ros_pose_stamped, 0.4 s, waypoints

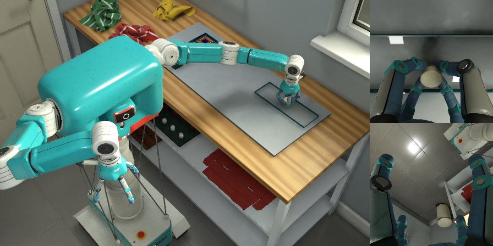R 431 -241 387, 0 0 -100, 0 100 0, 126, tips 0 -73 123, 72 0 123, 0 72 123, -72 0 123. L 372 707 36, 0 0 -100, 73 69 0, 22, tips 0 18 122, 18 0 122, 0 -17 122, -17 0 121. Base. Camera 1107 -562 1459, -50 44 -75, 67 74 -2
right_pose: {position: {x: 0.4314, y: -0.2409, z: 0.3872}, orientation: {x: 0.000, y: 1.000, z: 0.001, w: 0.001}}
right_gripper: {position: 0.1261}
right_thumb: {thumb_x: 0.0000, thumb_y: -0.0726, thumb_z: 0.1232}
right_index: {index_x: 0.0724, index_y: 0.0000, index_z: 0.1233}
right_middle: {middle_x: 0.0000, middle_y: 0.0724, middle_z: 0.1233}
right_ring: {ring_x: -0.0724, ring_y: 0.0000, ring_z: 0.1233}
left_pose: {position: {x: 0.3718, y: 0.7068, z: 0.0362}, orientation: {x: -0.396, y: -0.918, z: -0.001, w: 0.001}}
left_gripper: {position: 0.0217}
left_thumb: {thumb_x: 0.0000, thumb_y: 0.0178, thumb_z: 0.1219}
left_index: {index_x: 0.0176, index_y: 0.0000, index_z: 0.1218}
left_middle: {middle_x: 0.0000, middle_y: -0.0173, middle_z: 0.1215}
left_ring: {ring_x: -0.0173, ring_y: 0.0000, ring_z: 0.1214}
base: {forward: 0.0000, left: 0.0000, turn_left: 0.000}

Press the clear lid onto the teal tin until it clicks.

right_pose: {position: {x: 0.4310, y: -0.2410, z: 0.3873}, orientation: {x: 0.000, y: 1.000, z: 0.000, w: 0.000}}
right_thumb: {thumb_x: 0.0000, thumb_y: -0.0725, thumb_z: 0.1232}
left_pose: {position: {x: 0.3718, y: 0.7068, z: 0.0712}, orientation: {x: -0.396, y: -0.918, z: -0.001, w: 0.001}}
left_gripper: {position: 0.0056}
left_thumb: {thumb_x: 0.0000, thumb_y: 0.0028, thumb_z: 0.1134}
left_index: {index_x: -0.0038, index_y: 0.0000, index_z: 0.1096}
left_middle: {middle_x: 0.0000, middle_y: 0.0038, middle_z: 0.1096}
left_ring: {ring_x: 0.0036, ring_y: 0.0000, ring_z: 0.1094}
base: {forward: 0.0005, left: 0.0000, turn_left: -0.001}
